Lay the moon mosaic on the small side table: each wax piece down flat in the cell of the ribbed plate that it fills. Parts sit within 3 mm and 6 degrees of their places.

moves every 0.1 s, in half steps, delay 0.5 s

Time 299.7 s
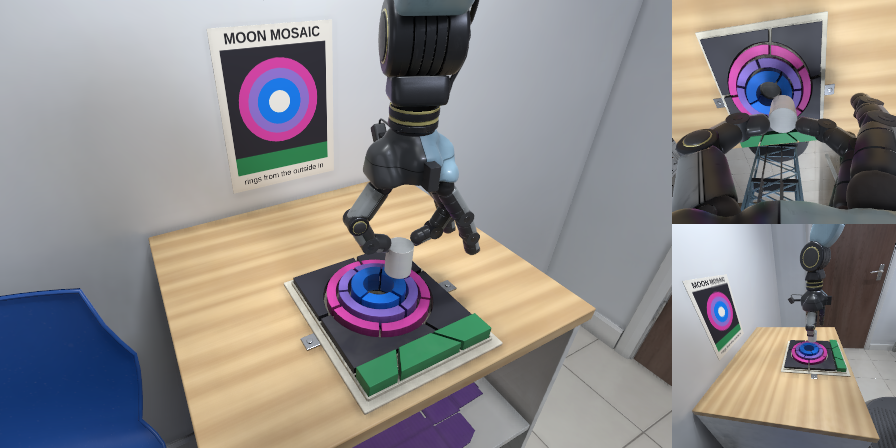C533 R523585368500600499595500530031t500470658i530595676m500525660r470599675e530416309

R500520500
R500522500
R500516500
R500510500
hold
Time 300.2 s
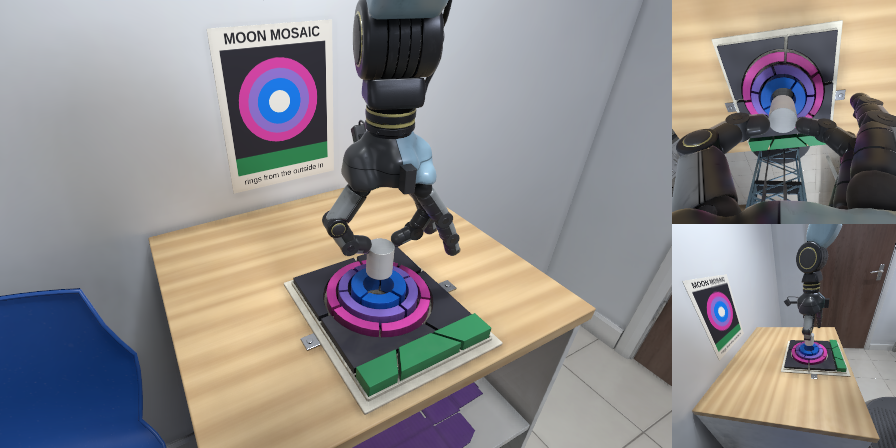C533 R519586368500600500595500531031t500470658i530595676m500525660r470599675e527417309

hold
hold
hold
hold
hold
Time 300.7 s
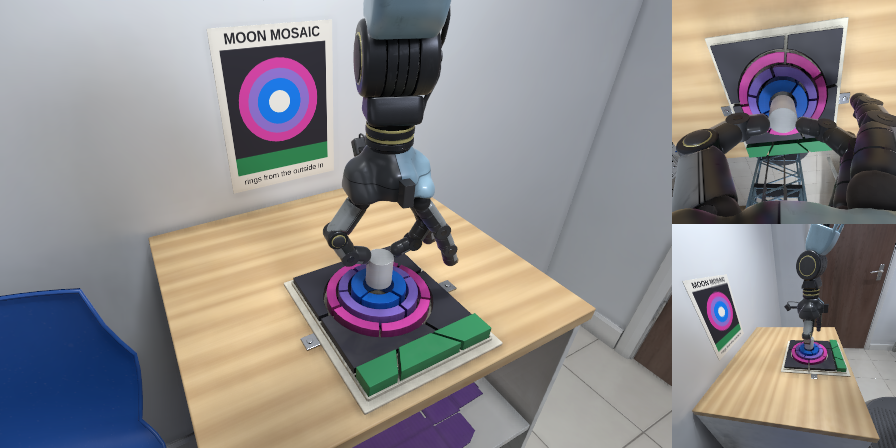C533 R518591368500600500595500531031t500470658i530595676m500525660r470599675e526420313

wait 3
R500506500
R498512499499500497500
R498520499
R498526499
R502528501501500498500
R502526501
R498522499
R500518500
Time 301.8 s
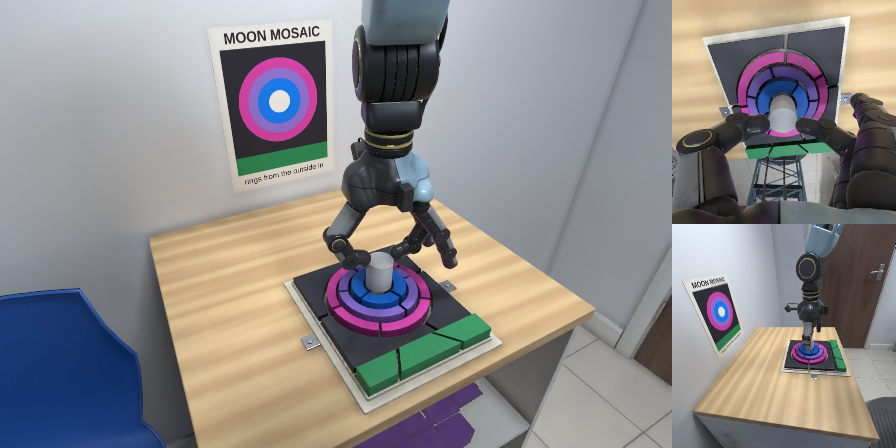C533 R518593368501600500595499531031t500470658i530595676m500525660r470599675e526421314

R502512501
R500508500
R500506500
R500506500
R500506500
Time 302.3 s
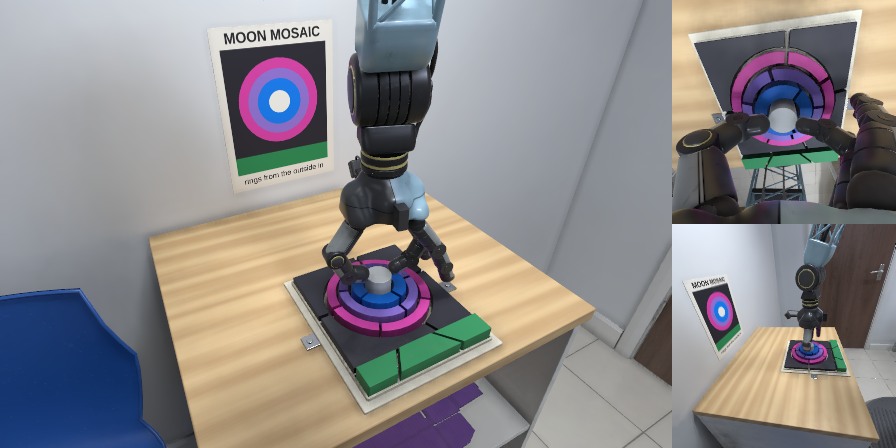C533 R518599368502600500595498531031t500470658i530595676m500525660r470599675e523425318

hold
hold
hold
hold
Rt500502500m500496499
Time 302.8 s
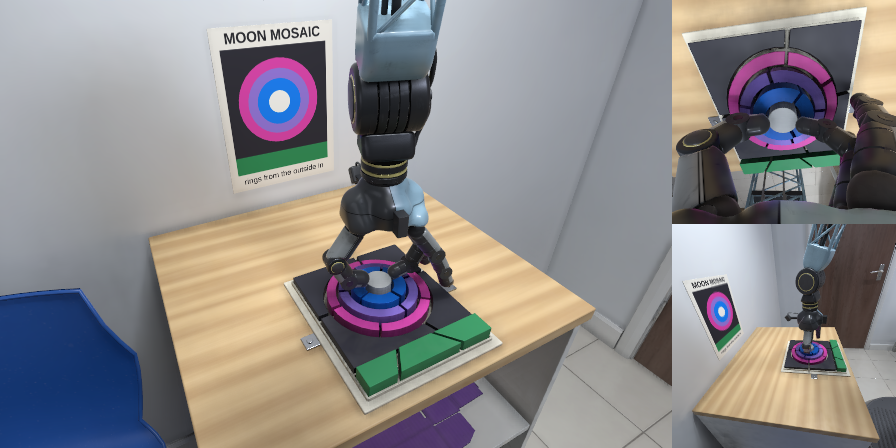C533 R518602368502600500595498531031t500470658i530595676m500525660r470599675e522427320

Rt500500499m500499500
R500498500t500499500m500501500
hold
R500494500t500498500m500502500
R500486500t500496500i500512493m500505500r500511494
R500466500t500493501i500517491m500508500r500515491
R500444500t500491506i500523486m500510504r500514491
R500422500t500489511i500516489m500511509r500511492
R499410504t500488515i500510492m500510513r500510492
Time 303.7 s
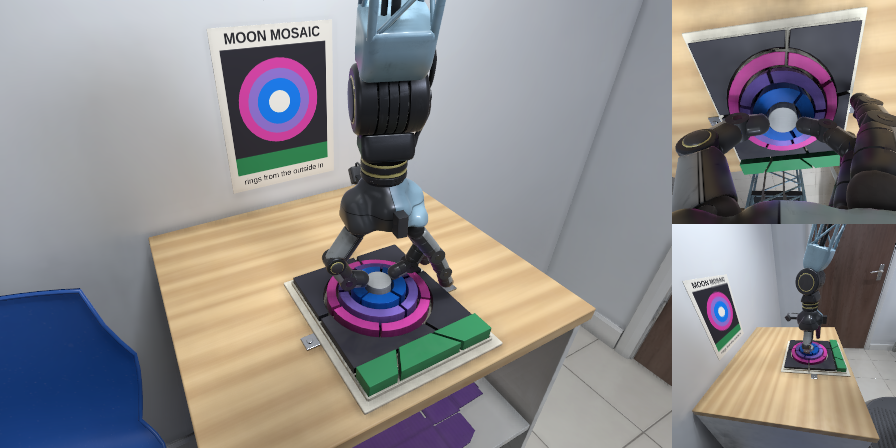C533 R518602368502600500595498531032t500470658i530595676m500526660r470599675e522427320

R496402518499500502500t500489513m500507512r500510492
R492404533t500489508i500505496m500510509r500507494
R490416543t500490503i500505496m500511504
R486432542497500501500i500504496m500509501
R490456533m500506500
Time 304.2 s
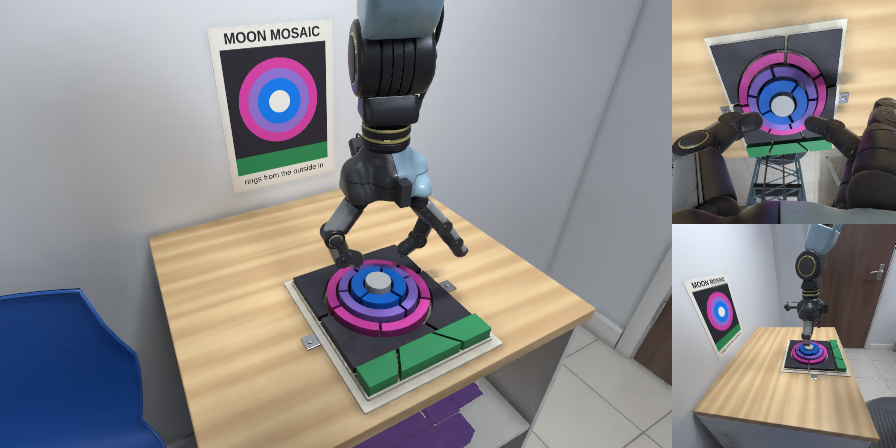C533 R518588368502600500595498531057t500458666i530619662m500539667r470616664e524420312

R497478520i500503497
Ri500503497
hold
hold
R500500500i500503497
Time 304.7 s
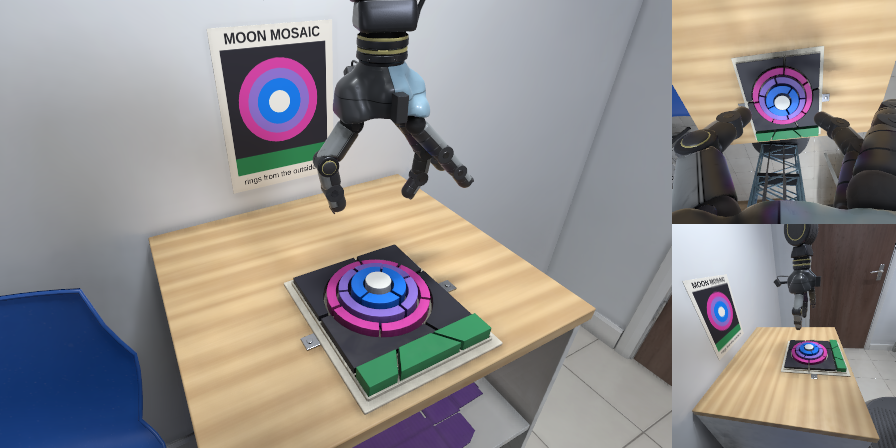C533 R516566377500600500595500531088t500442677i530622659m500554678r470624657e528411300

hold
Ri500503497
hold
Ri500503497
Ri500503497
Ri500503497
Ri500503497
hold
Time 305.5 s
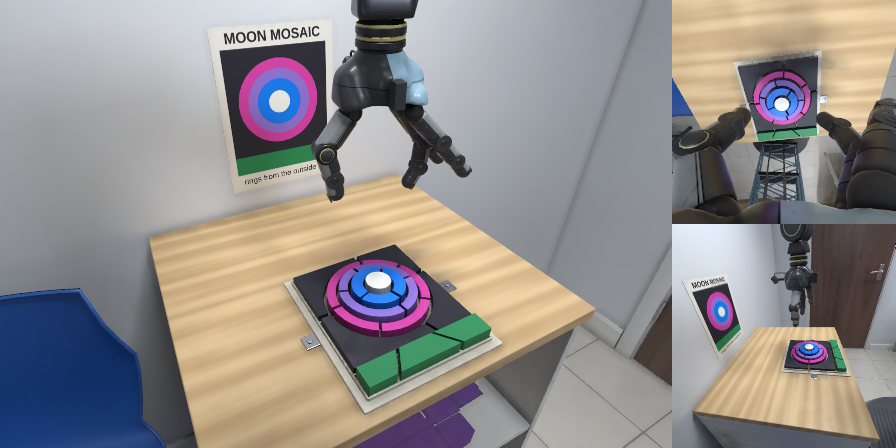C533 R515565379500600500595500531090t500443676i530619662m500556678r470624657e529411300

Ri500505496
Ri500506495
Ri500505496
Ri500505496
Ri500505496
Ri500505496
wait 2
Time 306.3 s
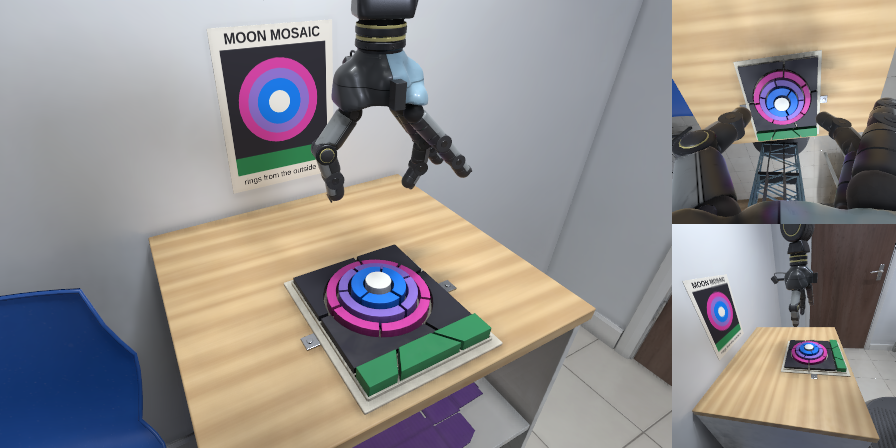C533 R515565379500600500595500531090t500443676i530619662m500556678r470624657e529411300

hold
Ri500502498
hold
hold
Ri500503497
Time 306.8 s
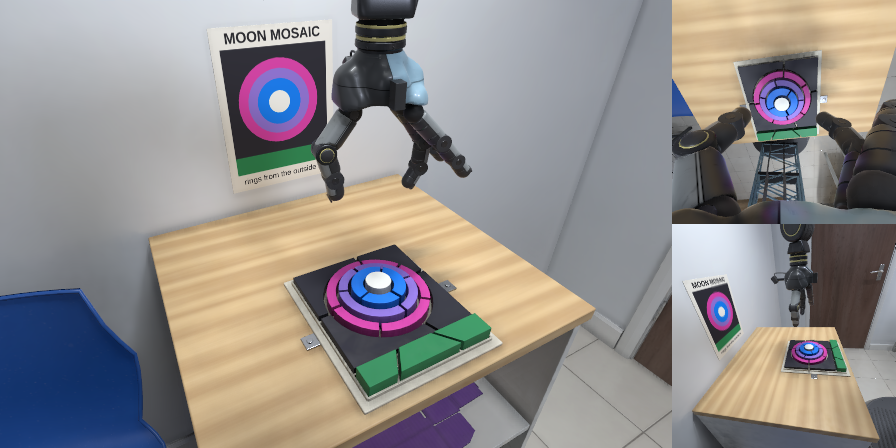C533 R515565379500600500595500531090t500443676i530623658m500556678r470624657e529411300

hold
hold
hold
hold
hold
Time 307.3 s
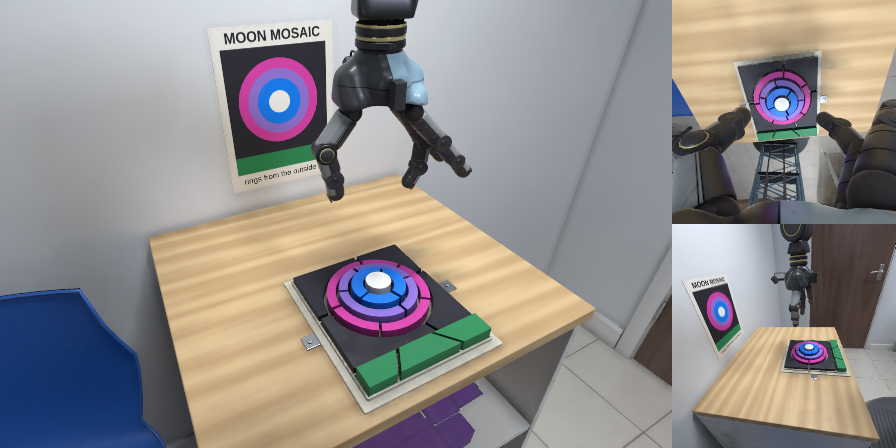C533 R515565379500600500595500531090t500443676i530623659m500556678r470624657e529411300

done
